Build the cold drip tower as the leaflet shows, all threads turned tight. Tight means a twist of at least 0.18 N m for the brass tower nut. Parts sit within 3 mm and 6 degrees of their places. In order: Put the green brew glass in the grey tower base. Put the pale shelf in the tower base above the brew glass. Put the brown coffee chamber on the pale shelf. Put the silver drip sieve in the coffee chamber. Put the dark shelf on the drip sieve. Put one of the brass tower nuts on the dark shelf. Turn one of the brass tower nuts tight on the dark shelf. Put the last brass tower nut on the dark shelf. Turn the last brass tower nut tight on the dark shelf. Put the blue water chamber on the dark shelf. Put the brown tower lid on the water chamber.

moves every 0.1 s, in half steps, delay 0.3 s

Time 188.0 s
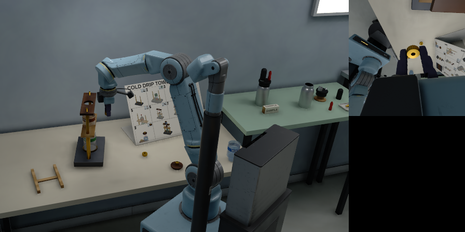C529 R436711636500600500465500594024e504643598

R452494514
R469506509
R485510505
R494506501
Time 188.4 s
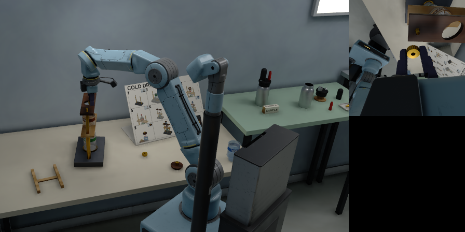C529 R421705641500600499465500594024e492651604

R500502500
hold
hold
hold
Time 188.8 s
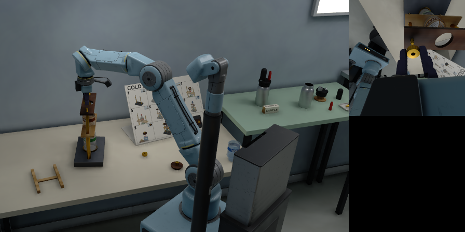C529 R418706642500600500465500594024e490653605

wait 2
R500504500
R500506500502498500500
R502508500
R502508500
R500510502
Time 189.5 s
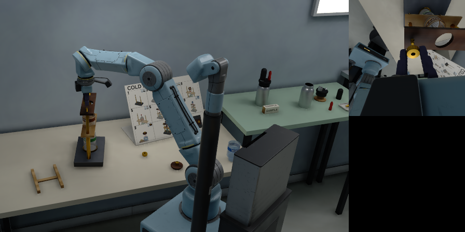C529 R418707642500600500465500594024e490653605

R500510500
R500510500
R500510500
R500510500
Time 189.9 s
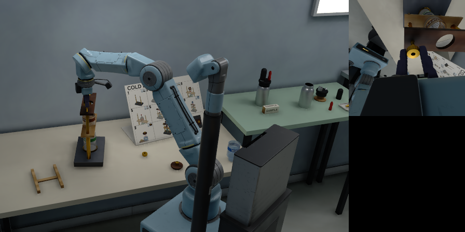C529 R418709642500600500464500593024e490652605

R502510500
R500510500
R500510500
R500512498
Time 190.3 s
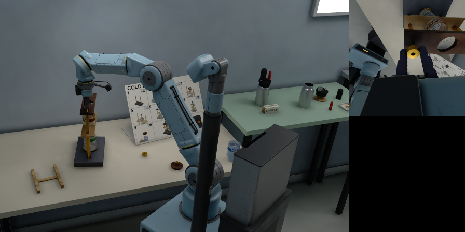C529 R418711642500600500465500593024e490653605

R500508498
R500508498
R500506498
R500506498
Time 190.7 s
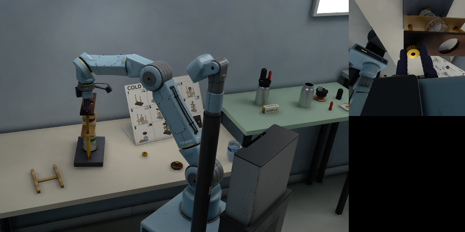C529 R418713642500600501465499593024e490653605

R500508498
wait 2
R499508496500524498500
R497508495498550498500
R493508495498576498500
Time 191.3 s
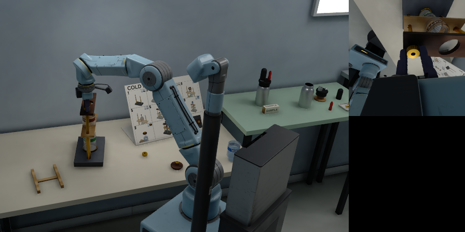C529 R418714642500600501465499594024e490653605

R491508496498598498500
R489508498498608500500
R490508500498608500500
R492508502498608500500
